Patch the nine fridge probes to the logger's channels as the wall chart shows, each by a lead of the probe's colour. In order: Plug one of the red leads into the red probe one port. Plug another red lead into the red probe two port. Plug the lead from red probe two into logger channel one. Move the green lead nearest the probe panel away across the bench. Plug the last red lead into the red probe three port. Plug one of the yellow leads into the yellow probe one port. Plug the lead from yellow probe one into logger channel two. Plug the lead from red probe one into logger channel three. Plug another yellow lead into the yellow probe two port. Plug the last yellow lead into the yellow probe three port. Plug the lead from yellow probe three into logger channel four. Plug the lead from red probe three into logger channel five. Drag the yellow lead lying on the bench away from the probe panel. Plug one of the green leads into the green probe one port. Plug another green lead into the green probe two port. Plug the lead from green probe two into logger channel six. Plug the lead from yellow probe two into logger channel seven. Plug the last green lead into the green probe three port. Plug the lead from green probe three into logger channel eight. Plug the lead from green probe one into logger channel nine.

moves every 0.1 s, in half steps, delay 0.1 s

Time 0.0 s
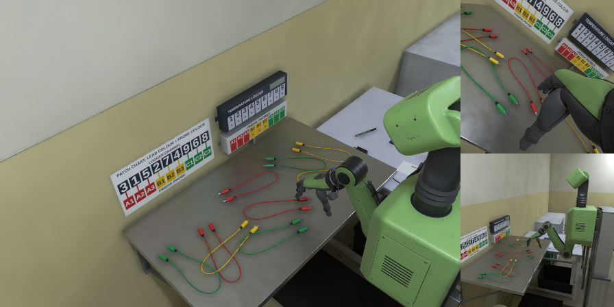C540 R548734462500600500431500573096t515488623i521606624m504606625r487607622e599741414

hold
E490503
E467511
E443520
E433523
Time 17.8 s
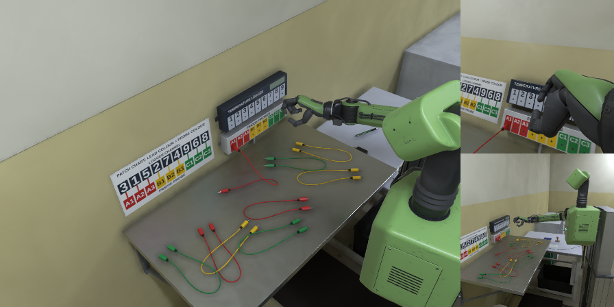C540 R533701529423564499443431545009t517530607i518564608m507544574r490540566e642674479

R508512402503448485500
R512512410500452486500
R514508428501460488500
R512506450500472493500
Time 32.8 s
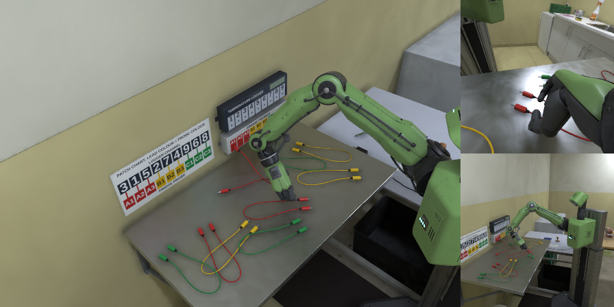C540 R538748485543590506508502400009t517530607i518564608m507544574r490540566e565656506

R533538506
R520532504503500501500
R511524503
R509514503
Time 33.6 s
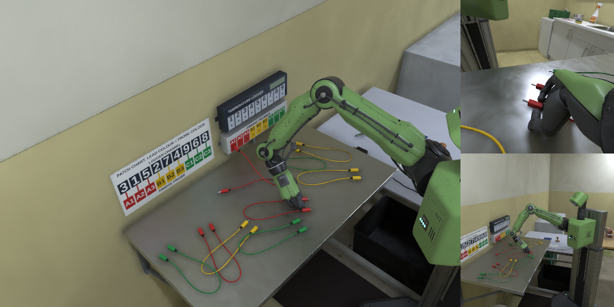C540 R543756485545589504507500400006t518532606i518562607m507544574r490540566e564660508

Rt499502500i500495500
Rt499500499i500498499
Rt500504497i501495497m500500497r500500498
Rt501508496i502492496r500500497
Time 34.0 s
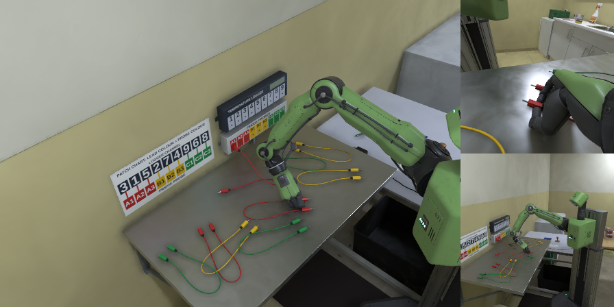C540 R543756485545589504507500400003t518533606i518559607m507544574r490540566e564660508

Rt500509496m500500497
Rt500509497i501491497m500500497r500500497
Rm500500497r500500497
Rt500510496m500500497
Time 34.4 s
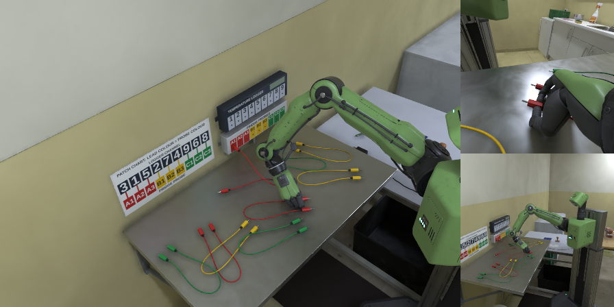C540 R543756485545589504507500400001t518534605i519558606m507544570r490541562e564660508

Rt501510496m500500497r500500497
hold
R508492504t502516492i503486492m500500497r500501497
R508476504497500499500t503522487i505481487m500500497
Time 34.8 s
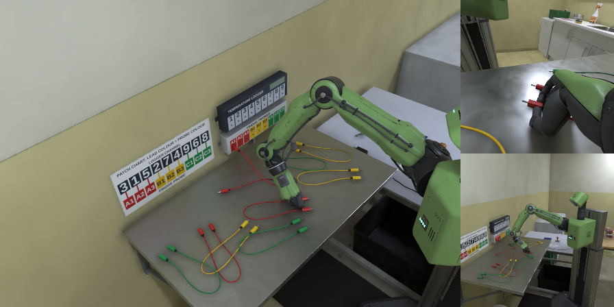C540 R543756485545589504507500400001t518535605i518558607m507544566r490541559e564660508

R508458506494500495500t502520488i504481488
R510444505494500495500t502516491i504484491m500501498r500501498
R525438499489496491500t501512494i502488494m500501498
R553436488481488481500t501510495i502490495
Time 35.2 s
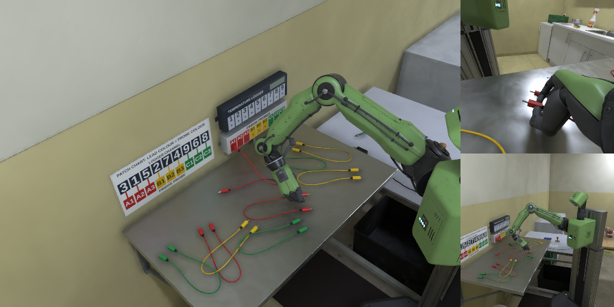C540 R543747485547588500508496400001t518535606i518558607m507545563r490542556e567655509

R580442482475480472500t501511494i502488494r500501499
R596450479471474467500t502514493i503486492r500501500
R603456481470470463500t502516491i504484490
R604458483468470464500t502518489i504482488
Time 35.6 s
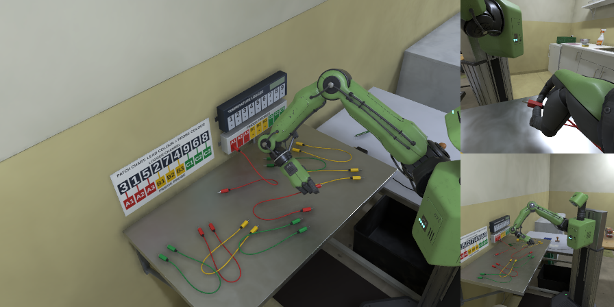C540 R558735479564576493520475405001t518535606i518558608m507545562r490543555e569655510

R597456489468472464500t503520487i505480486
R592452494465474463500t503522485i505479484m500500501
R585450499465474463500
R574450502469478466500
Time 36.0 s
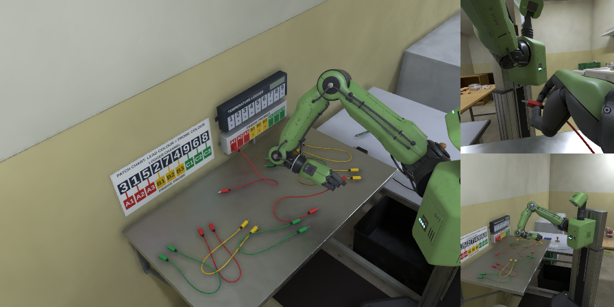C540 R578725476583555493528447420001t518535606i518558608m507545562r490543555e569656510

R558458505474482470500
R542470508478488477500
R527482506487492485500t503521487i505480486
R514494506t502516490i504483489m500500499r500500499
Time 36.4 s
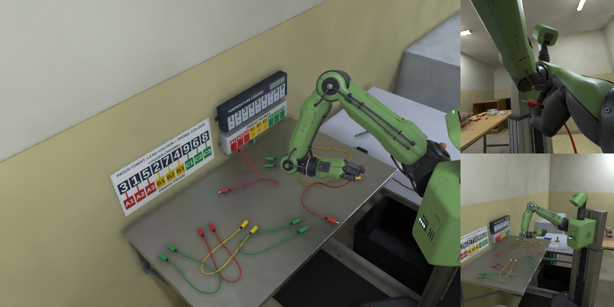C540 R588715476593537495525429434001t518536606i518558608m507545563r490543555e568656510

Rt501512493i503487492m500501498r499501499
Rt501510495i502489494
Rm499500500
Rm500499501r500500501
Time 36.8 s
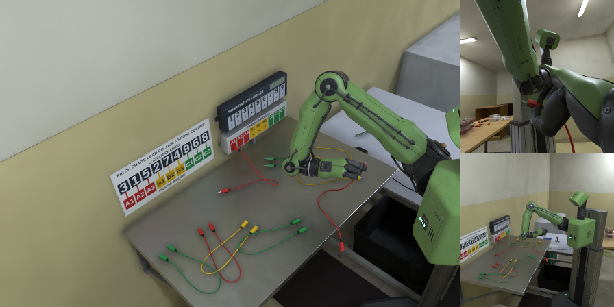C540 R588715476593535495524428435002t518535606i518557608m507546561r489544555e568656510

hold
hold
hold
hold
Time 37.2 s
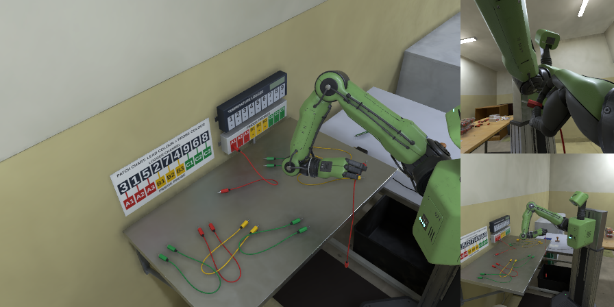C540 R588715476593535495524428435001t518535606i518557608m507545562r489544556e568656510

hold
hold
hold
R506500506
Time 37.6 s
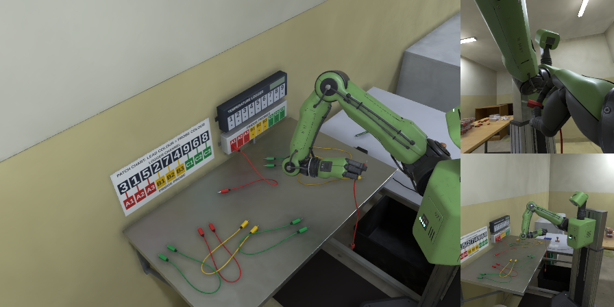C540 R588715476593535495524428435001t518535606i518557608m507545562r489544556e568656510

R506494506
R506488506e497490499
R508480504e492480496
R506472505e491472497
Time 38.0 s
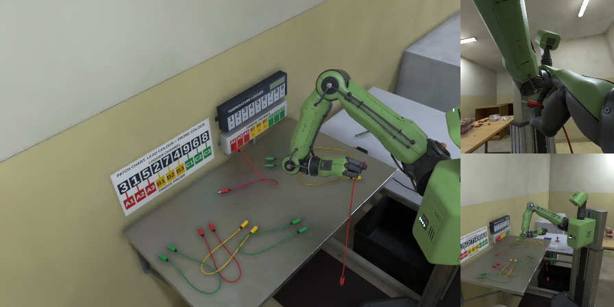C540 R589712476593535495524428435001t518535606i518557608m507545562r489544556e568653510

R506464505e495466497
R506458505e497460499
R508452504e500454500
R506450505e499454498
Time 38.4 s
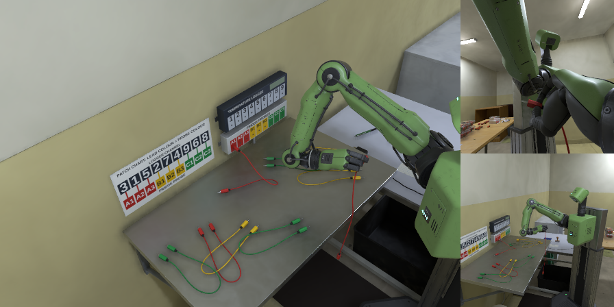C540 R589704476593536495524428435001t518535606i518557608m507545562r489544556e569644510

R506450505e499454498
R506456505e495458497
R506456505e495458497
R506458505e494458495
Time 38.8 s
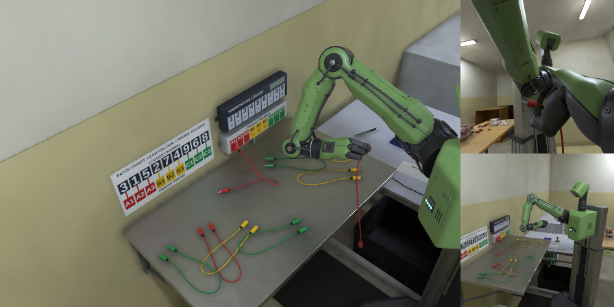C540 R589693476593536495524428435001t518535606i518557608m507545562r489544556e569634511

R506454505e497456497
R506454505e495456497
R506456505e494456495
R506456505e494458495
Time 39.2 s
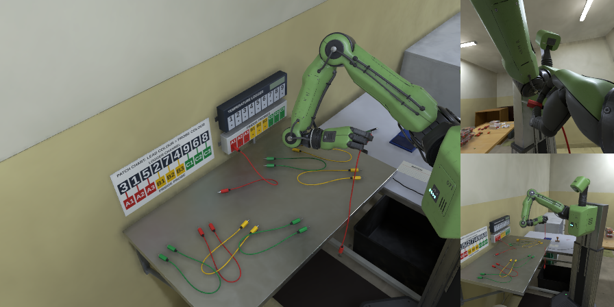C540 R589683476593536496524428435001t518535606i518557608m507545562r489544556e570624511

R506456505e494456495
R506456505e495456497
R506458505e492458496
R506458505e492458496
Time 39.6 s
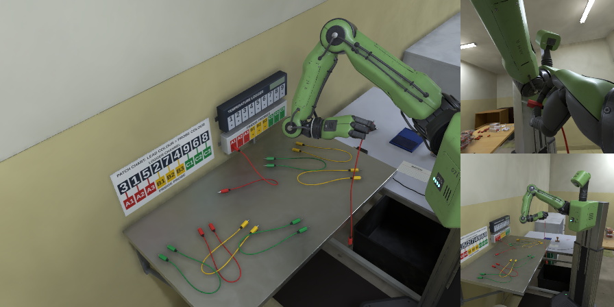C540 R589673476593536495524428435001t518535606i518557608m507545562r489544556e569614511

R506458505e494458495
R506454505e497456497
R506454505e497456497
R508456504e495458497
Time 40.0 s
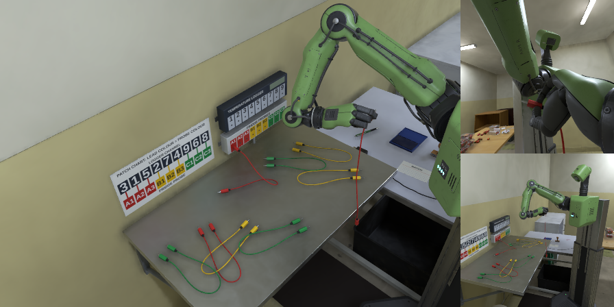C540 R588663476593536496524428435001t518535606i518557608m507545562r489544556e569604511

R508456504e495458497
R506454505e495456497
R506454505e495456497
R506458505e492458496
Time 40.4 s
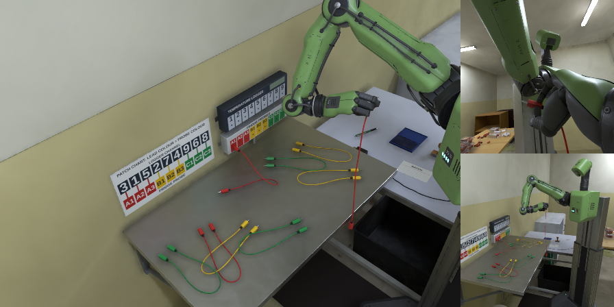C540 R589653476593536496524428435001t518535606i518557608m507545562r489544556e569594511

R506456505e495458497
R506454505e495458497
R506456505e495458497
R506460505e492462496
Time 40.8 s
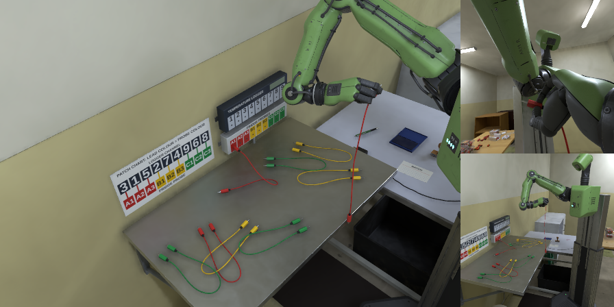C540 R588643476593536496524428435001t518535606i518557608m507545562r489544556e569584511

R506466505e487466493
R508474506e487472493
R508484506e490484495
R506492506e495492497
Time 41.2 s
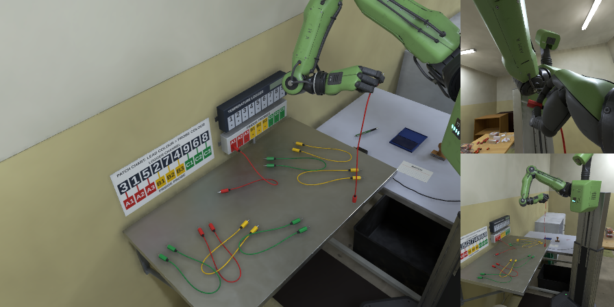C540 R588636476593535495524428435001t518535606i518557608m507545562r489544556e568577510

hold
Rt501510496i502489493r500499500
hold
hold
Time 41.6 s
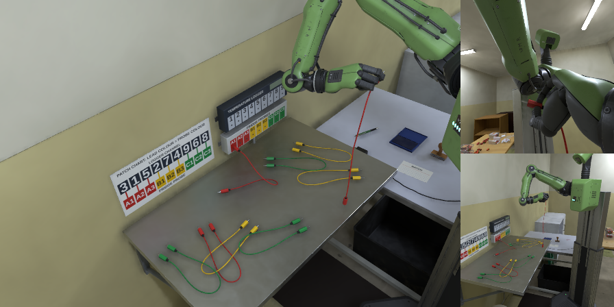C540 R588635476593536495524428435001t518535606i518557608m507545562r489543556e568576510

hold
hold
hold
B500500499
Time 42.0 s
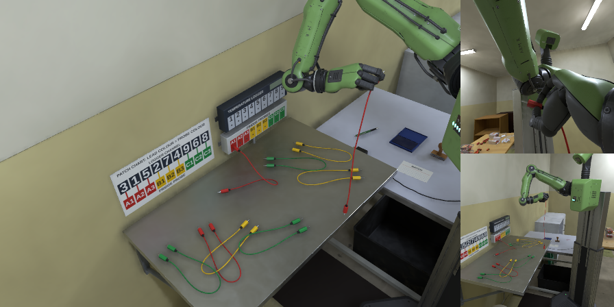C540 R588635476593535495524428435001t518534606i518557608m507545562r489543556e568576510

B500500490
R508502506 B500500477
B500500470
B500500476
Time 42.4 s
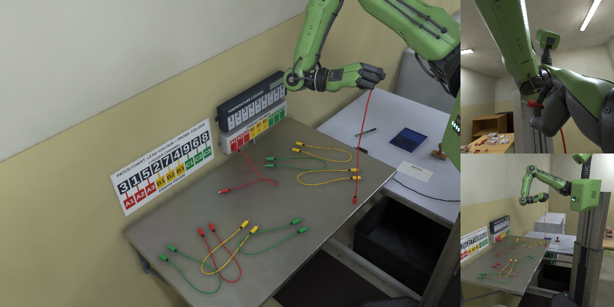C540 R591635478593535492521428434001t518534606i518557608m507545562r489543556e573576514

B502500486
B507500482
R501502502 B515500467
B522499450
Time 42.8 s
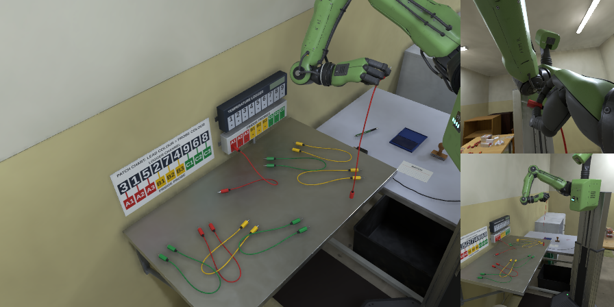C540 R594635481592536486517428432001t518534606i518557608m507545562r489543556e576577518

B526499441
B526499440
B523499449
B517499463
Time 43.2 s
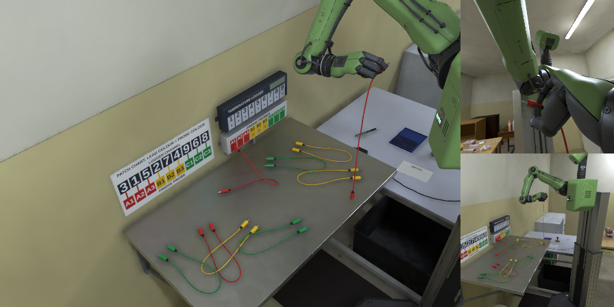C540 R595636491589535470505428431001t518534606i518557608m507545562r489543556e584577529

B508500483
hold
hold
hold
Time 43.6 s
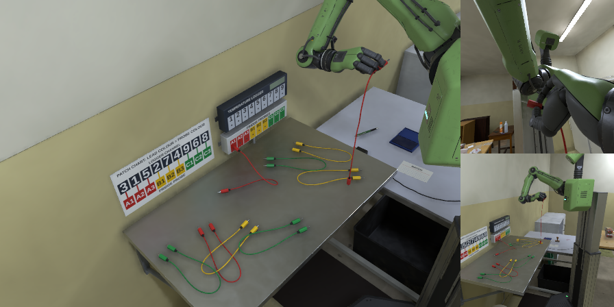C540 R596635493587535466502428430001t518534606i518557608m507545562r489543556e585577531

hold
hold
hold
hold
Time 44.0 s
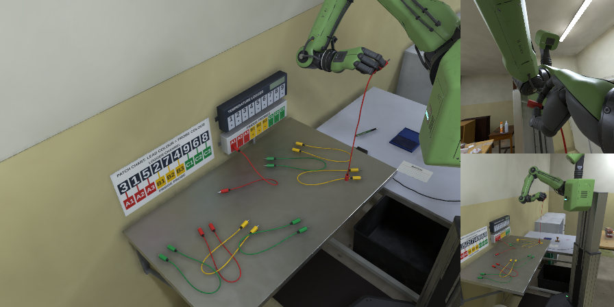C540 R595635493587535466502428430001t518534606i518557608m507545562r489543556e585577531

hold
hold
hold
hold
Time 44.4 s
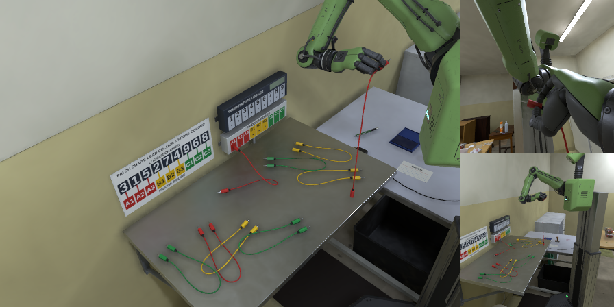C540 R596635493587535466502428430001t518534606i518557608m507545562r489543556e585577531

hold
hold
Rt502511495
hold
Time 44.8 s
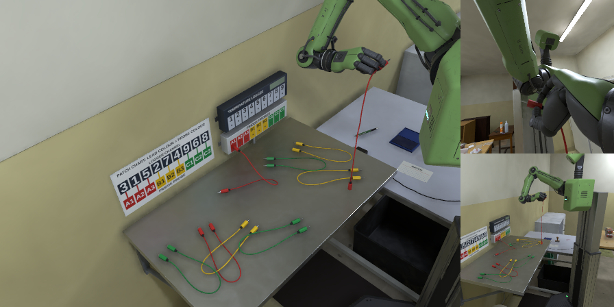C540 R596635493587535466502428430001t518534606i518557608m507545562r489543556e585577531

hold
hold
hold
R503514493503508505500
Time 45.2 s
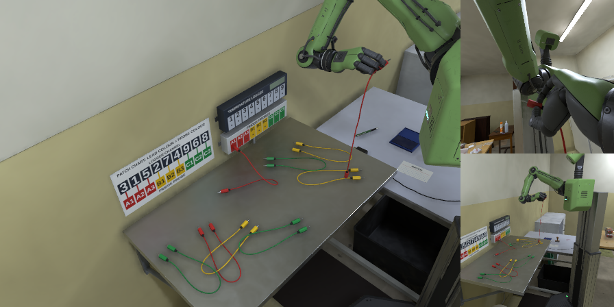C540 R596635493587535466502428430001t519535606i518557608m507545562r489543556e585577531

R502530486508520511500
R502546479513532518500
R496558473515540521500t502512495i503488493
R488562469515548521500
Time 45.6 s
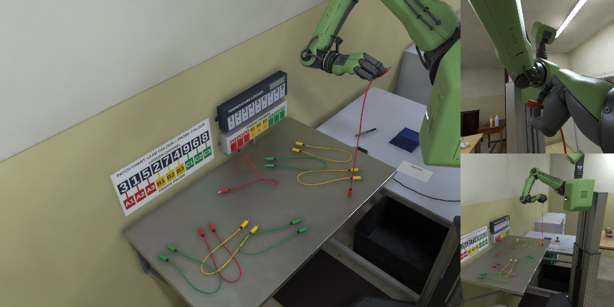C540 R595643489577546456497433426001t519535606i518557608m507545562r489543556e596582538

R474562467514552520500t502514493i503486491
R464558467513554515500t502516491i504484489
R454552469512556514500t502519489i504482487
R447546474510556510500t503521488i505481486
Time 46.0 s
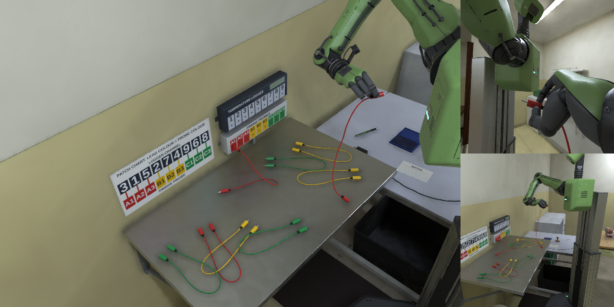C540 R589656482550559437476439424001t519535606i518557608m507545562r489543556e614593546

R442542477507556510500t503523486i505479484
R437538483505558507500
R435532487502558503500
R433528496498558501500
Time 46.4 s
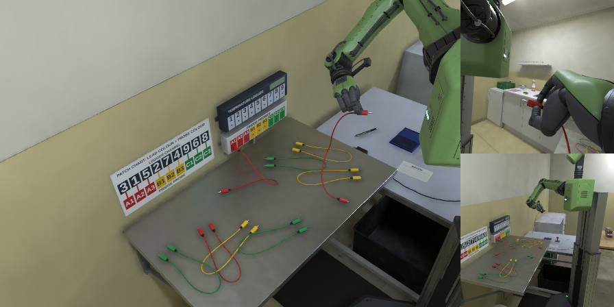C540 R575665477519564425450441437001t519535606i518557608m507545562r489543556e630608548

R431524500496558498500
R432520504492558496500
R434518510491558494500
R436516516488556494500
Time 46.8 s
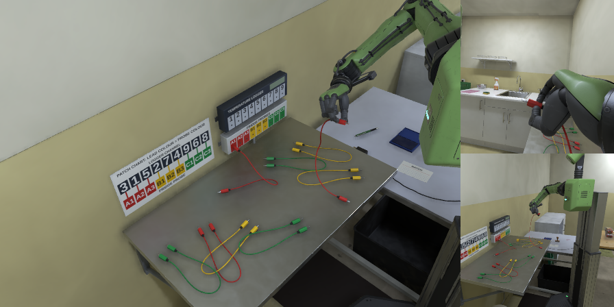C540 R560670477488561422428440465001t519535606i518557608m507545562r489543556e643625545

R437514522487556492500
R440514525484554492500
R444514528481554491500
R449514531479552491500
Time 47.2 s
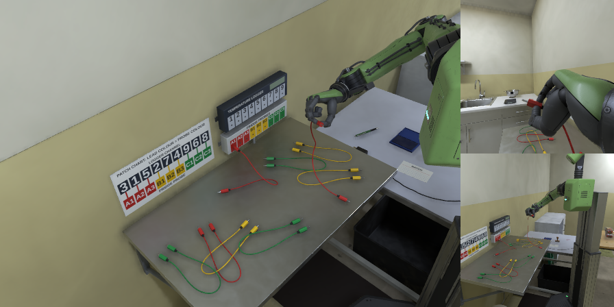C540 R547672482461554425417444502001t519535606i518557608m507545562r489543556e651642538

R453514533476552487500
R457516536475550486500
R462518537474548487500
R465522537472548488500
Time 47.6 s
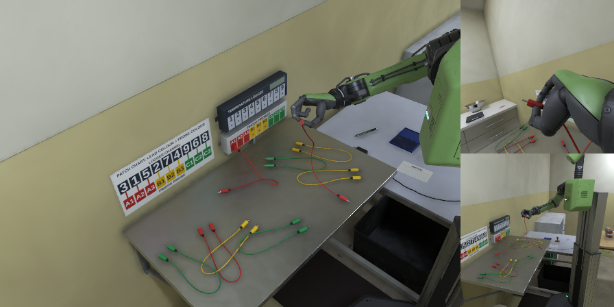C540 R536675490440547435421455541001t519535606i518557608m507545562r489543556e654658528

R468526537471546486500
R472530537470544485500
R475532537467544484500
R475536535466544483500
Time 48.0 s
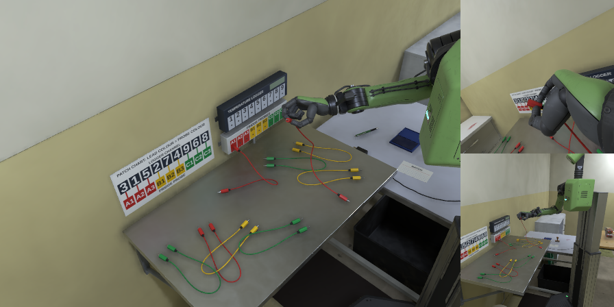C540 R529681499425540448436476573001t519535606i518557608m507545562r489543556e653673515

R477542533466542483500
R479548529465540481500
R478550528465540481500t502522487i505479483
R477554523463538479500
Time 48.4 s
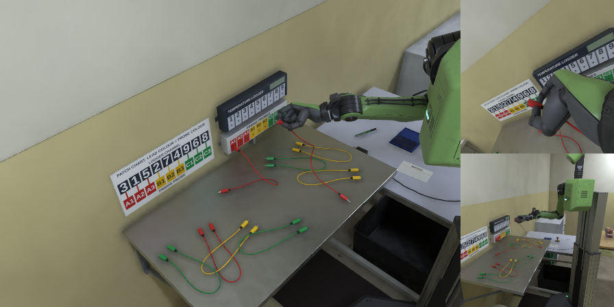C540 R525690506416539461460505592001t519535606i518557608m507545562r489543556e646684502

R476560522463538479500
R473564521462538478500t502520488i505480484
R472568522464536477500t502521488i505479484
R471572528466536473500t502522487i505479483
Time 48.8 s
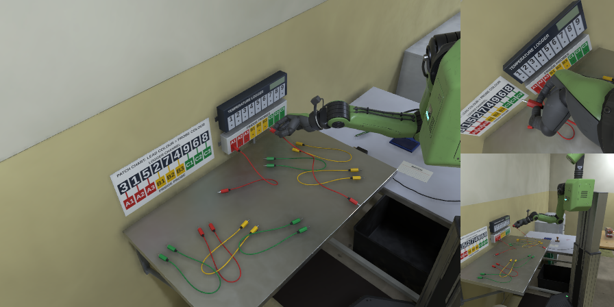C540 R519703511414543474489535593001t519535606i518557608m507545562r489543556e633692492

R468574535468538471500
R465574544469538470500
R465574551472538468500
R468568552473538465500
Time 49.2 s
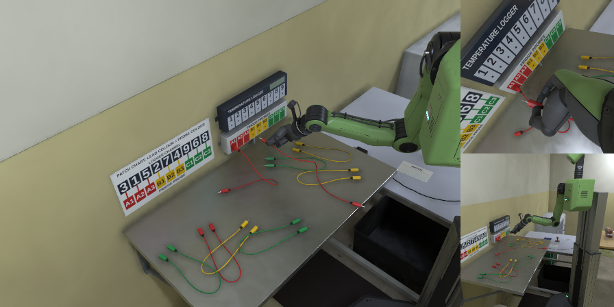C540 R512719519418555485522554581001t519535606i519557608m507545562r489543556e615692490

R471562545473538465500
R471552538475534468500
R468544537480530472500
R468532537487518482500
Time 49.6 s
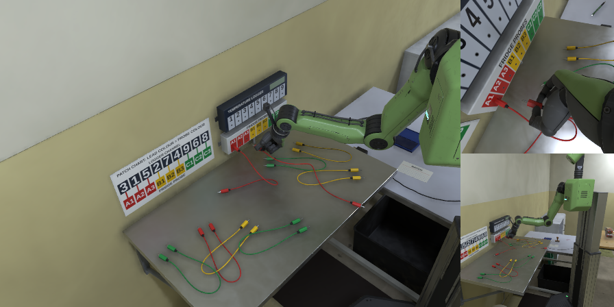C540 R506733528430571493554559560001t519535606i519557608m507545562r489543556e593686492

R471520538
R475512535
R481506528500500500500
R490502514
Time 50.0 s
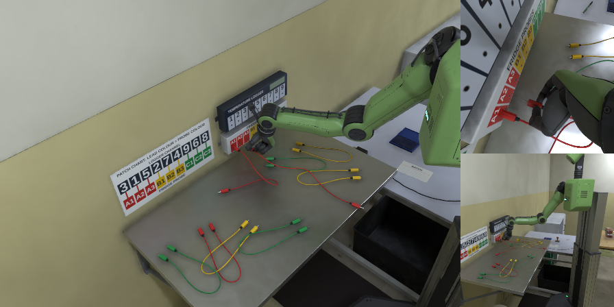C540 R500737536434575494561557555001t519535606i519557608m507545562r489543556e583680495

Rt502518490i505481486
R501498502t501514493i503485489m500501499r500501499
Rt501509496i503489492
R501500502500500500500
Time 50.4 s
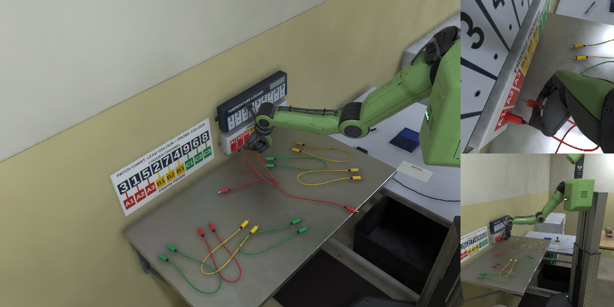C540 R499737537434575495561557555001t519535606i519557608m507546562r489544555e582679495

R500500500i500488492m500500501
hold
hold
Rt503511495i502490494m500499500r500499501
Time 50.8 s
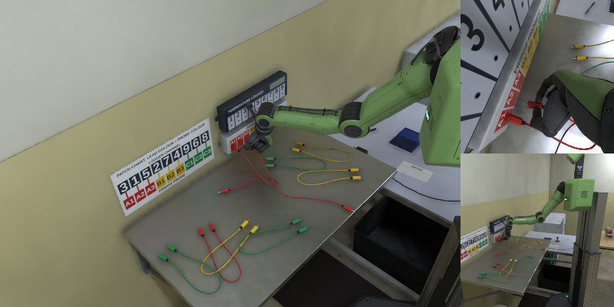C540 R499737537434575495561557555002t518534607i519557607m507546562r489544555e582679495

hold
hold
hold
hold
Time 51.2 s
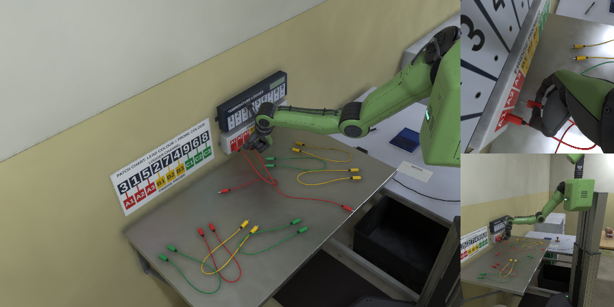C540 R499737537434575495561557555002t518534607i522557607m507545562r489543556e582679495

R501502502500504500500
R501504502498508501500
R501504502498510501500
R501504502497510500500
